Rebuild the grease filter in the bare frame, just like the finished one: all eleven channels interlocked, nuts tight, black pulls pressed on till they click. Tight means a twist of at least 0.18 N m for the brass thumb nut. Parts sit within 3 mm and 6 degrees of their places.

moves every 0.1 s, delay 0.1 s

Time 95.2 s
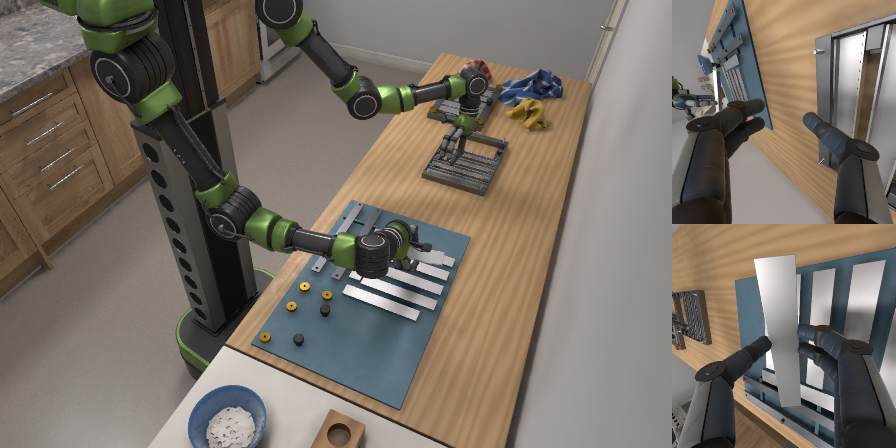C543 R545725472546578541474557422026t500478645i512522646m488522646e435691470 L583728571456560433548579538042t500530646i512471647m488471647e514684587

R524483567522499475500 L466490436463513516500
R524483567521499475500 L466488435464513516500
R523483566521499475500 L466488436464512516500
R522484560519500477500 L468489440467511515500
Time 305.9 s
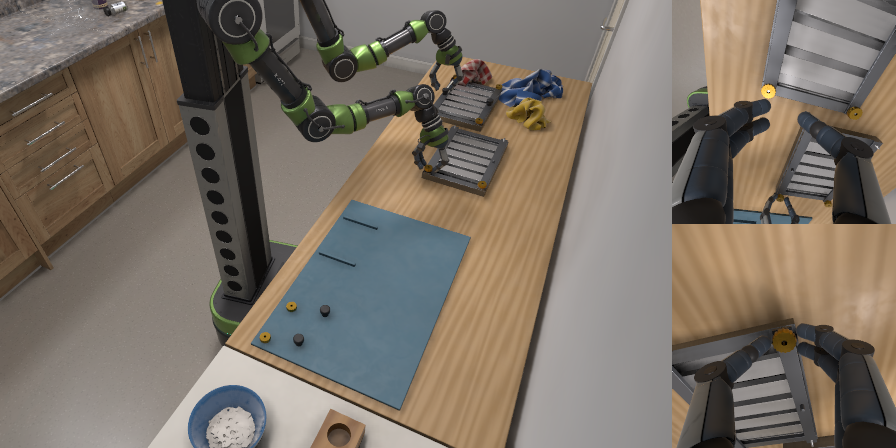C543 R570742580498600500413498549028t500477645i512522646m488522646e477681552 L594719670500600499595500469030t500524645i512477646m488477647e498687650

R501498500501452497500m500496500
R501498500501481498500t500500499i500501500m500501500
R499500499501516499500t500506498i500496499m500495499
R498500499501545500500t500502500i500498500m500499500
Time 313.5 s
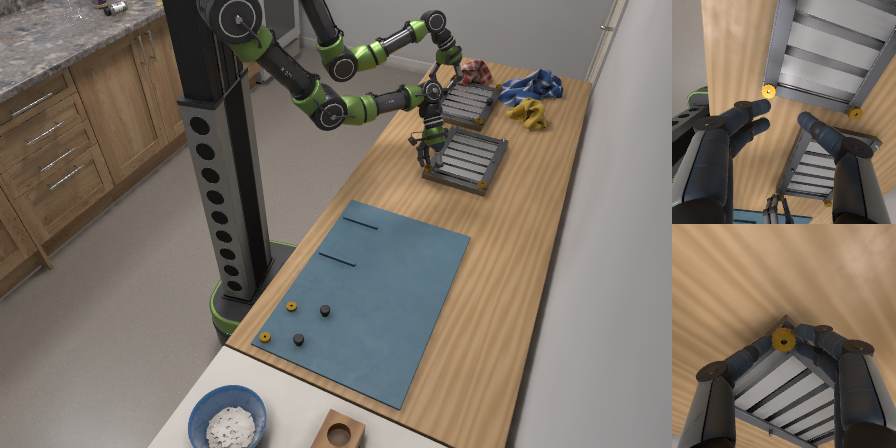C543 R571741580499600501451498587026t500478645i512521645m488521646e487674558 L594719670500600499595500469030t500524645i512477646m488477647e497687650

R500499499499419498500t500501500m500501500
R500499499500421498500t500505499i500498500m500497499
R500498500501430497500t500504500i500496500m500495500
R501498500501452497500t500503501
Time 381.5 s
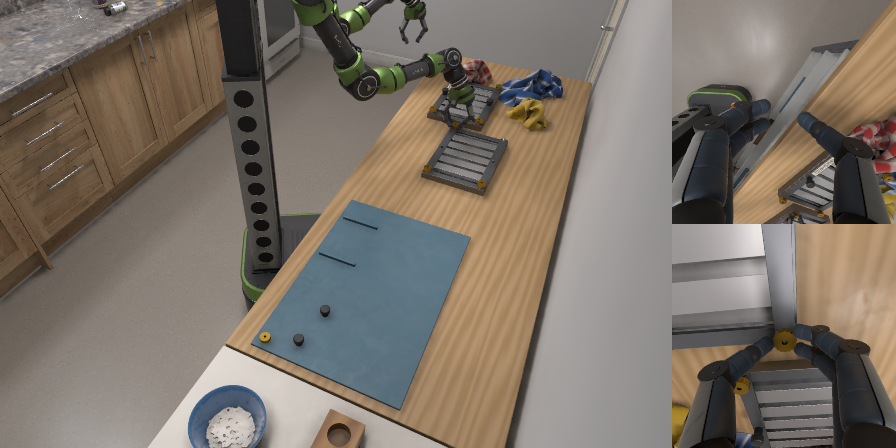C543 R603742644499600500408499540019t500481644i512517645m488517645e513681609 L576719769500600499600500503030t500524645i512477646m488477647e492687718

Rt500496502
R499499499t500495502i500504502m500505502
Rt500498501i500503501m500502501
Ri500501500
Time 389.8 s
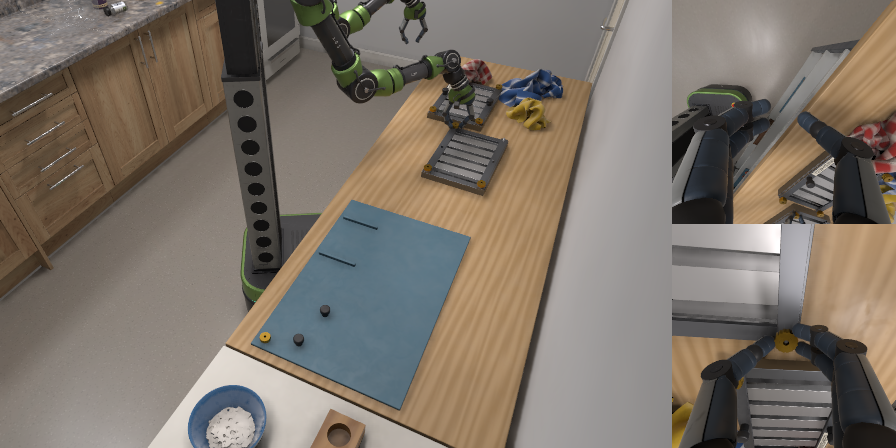C543 R604742643500600500405500532019t500482646i512517647m488520647e511682608 L575719770500600499600500503030t500524645i512477646m488477647e492687718

Rt500513495i500490496m500487496
R499500499500502500500t500518492i500486494m500482494
R499499499500509499500t500517492m500484494
R499499499500517499500t500518492i500485495m500483494
R499499499500523500500m500484494
R499499499500527500500i500486495
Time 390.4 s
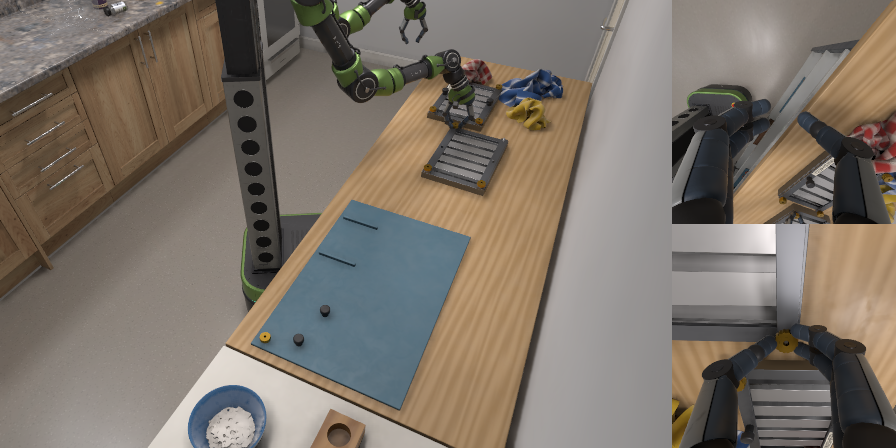C543 R604742643500600500408500539015t500484645i512516646m488517647e511682608 L576719770500600499600500503030t500524645i512477646m488477647e492687718

R499499499500528500500
R499499499500527500500
R499499499500520500500t500520491i500484494m500482493
Rt500522489i500482492m500480492
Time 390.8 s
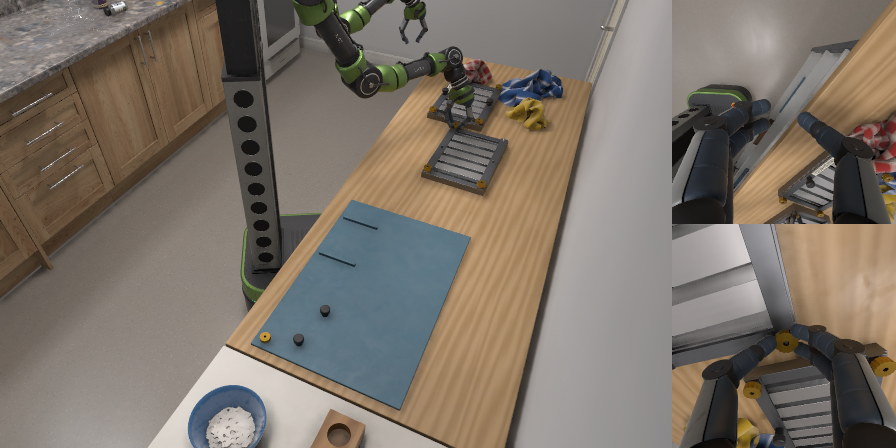C543 R604742643500600500423500563015t500484645i512515646m488517647e515680611 L576719770500600499600500503030t500524645i512477646m488477647e492687718

Rt500524488i500480492m500478491
Rt500522489i500482492m500480492
Rt500517493i500486495m500485494
hold
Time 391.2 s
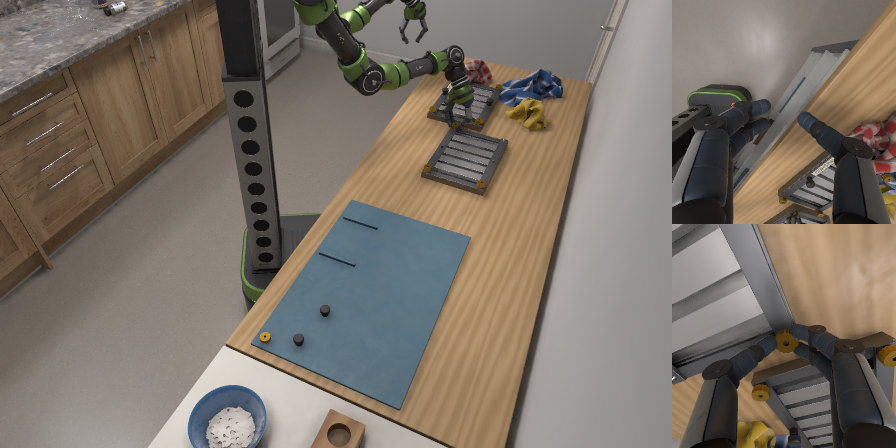C543 R604742643500600500429500571015t500484645i512515646m488517647e516678612 L575719770500600499600500503030t500524645i512477646m488477647e492687718

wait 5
R499500499500512499500
R499500499500524500500
R499500499500534500500
R499500499500538500500t500520491i500484493m500483493
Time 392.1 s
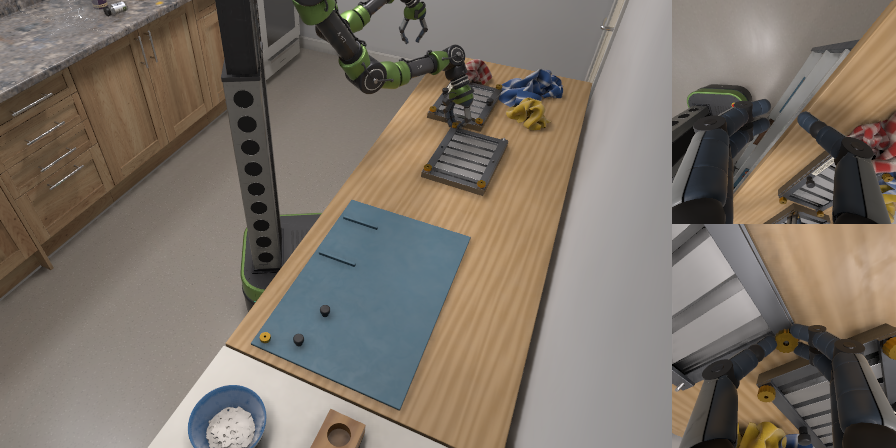C543 R604742643500600500439500579015t500484645i512515646m488517647e518677613 L575719770500600499600500503030t500524645i512477646m488477647e492687718

R499499499500539500500t500522489i500482492m500481492
R499499499500540500500t500524488i500480491m500479491
R499499499500540500500
R499499499500539500500
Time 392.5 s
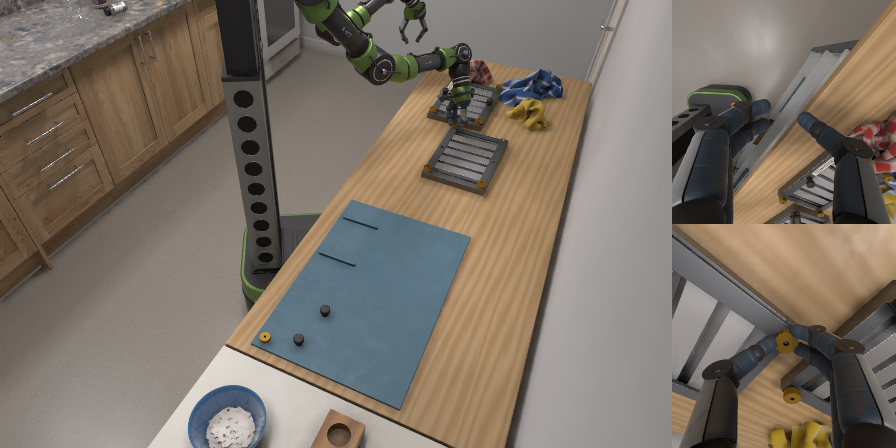C543 R603742643500600501476499597014t500484645i512515646m488516647e524672617 L575719770500600499600500503030t500524645i512477646m488477647e492686718

R499499499500529500500
hold
hold
hold
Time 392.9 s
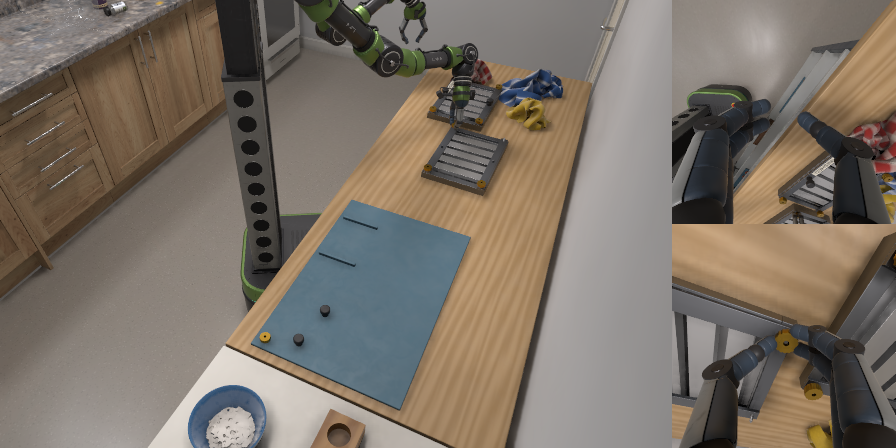C543 R603742643501600500505499600014t500484645i512515646m488516646e530667619 L576719770500600499600500503030t500524645i512477646m488477647e492687718

hold
hold
R499499499500509500500
R499499499500517500500
R499499499500524500500
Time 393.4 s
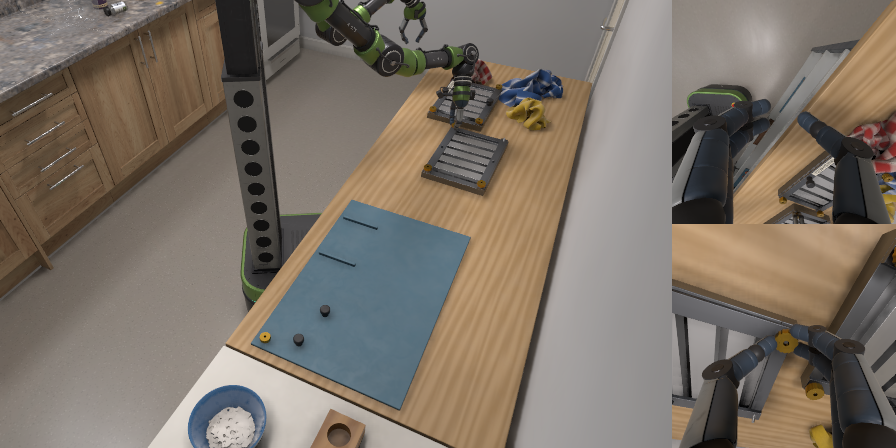C543 R603742643500600501507499600014t500484645i512515646m488516646e531666619 L575719770500600499600500503030t500524645i512477646m488477647e492687718

R499499499500527500500
R499499499500528500500
R498499499500527500500
R498499499500520500500
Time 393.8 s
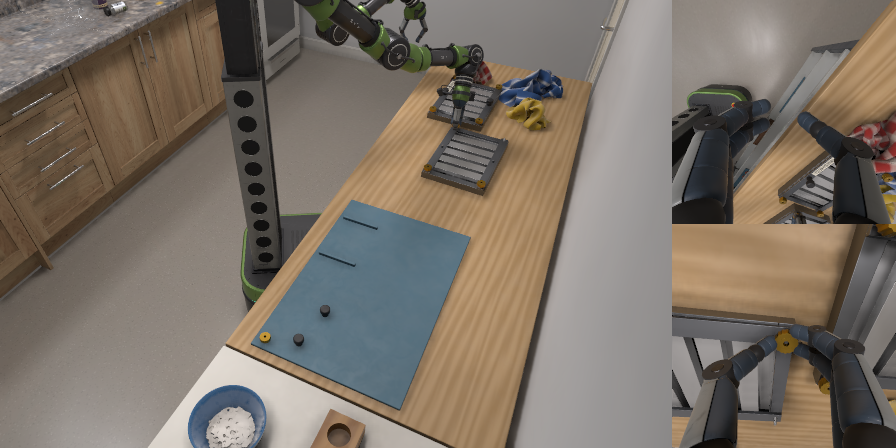C543 R603742643501600500533499595014t500484645i512515646m488516646e536661621 L575719770500600499600500503030t500524645i512477646m488477647e492687718

hold
hold
hold
R499499498
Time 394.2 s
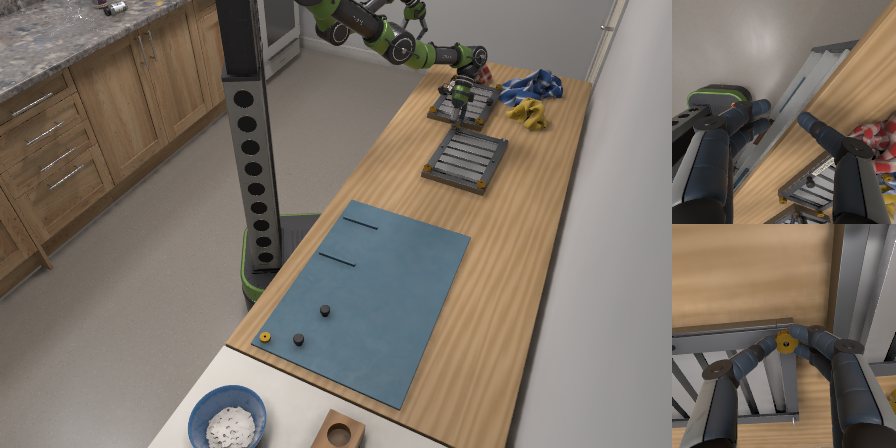C543 R603742643501600500547500588014t500484645i512514646m488517647e539657621 L575719770500600499600500503030t500524645i512477646m488477647e492687718

hold
Rt500518492i500486495m500484494
Rt500506498i500495499m500494499
Rt500499500i500501500m500501500
Rt500498500i500502500m500502500
R499499498500501500500t500497500i500503500m500503500
Rt500497500i500504500m500504500
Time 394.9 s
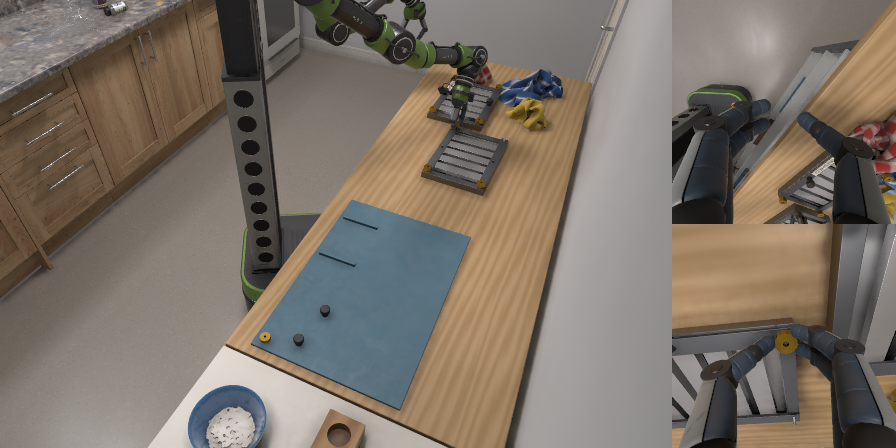C543 R603742644501600500548500588018t500482645i512516646m488519647e539657621 L575719770500600499600500503030t500524645i512477646m488477647e492687718

Rt500494500i500507500m500505499
Ri500508500
Ri500507500m500502500
Ri500502500
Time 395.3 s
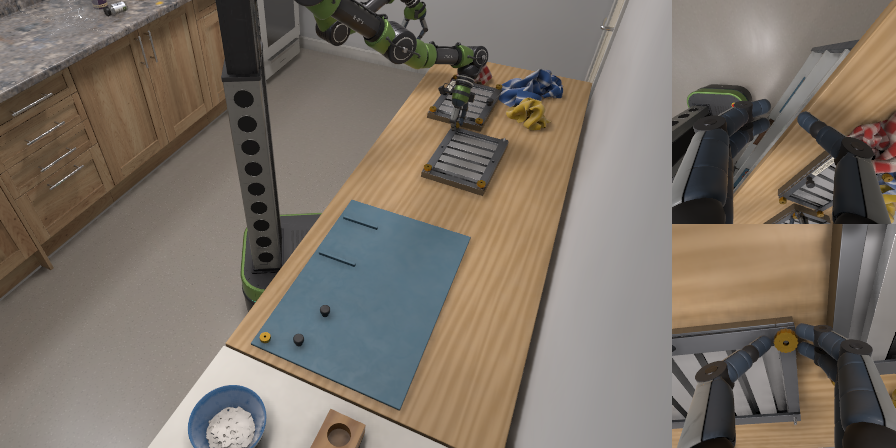C543 R604742643500600500549500587029t500476645i512522646m488523646e539657621 L576719770500600499600500503030t500524645i512477646m488477647e492687718

hold
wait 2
R498498499500499500500
R498497499500497500500
R498492499500493500500
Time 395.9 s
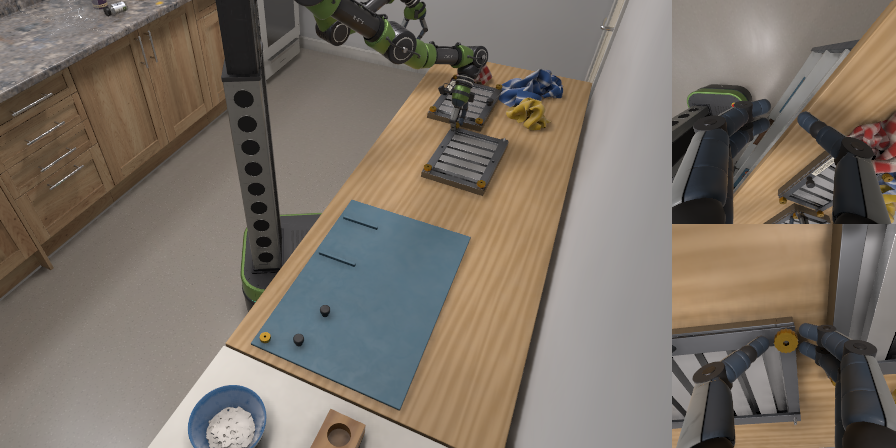C543 R603742643500600500548500588032t500475645i512525646m488524647e539657621 L576719770500600499600500503030t500524645i512477646m488477647e492687718

R499487497500488500500m500501500
R501480492501483500500
R504475484502480500500
R510473470503482501500
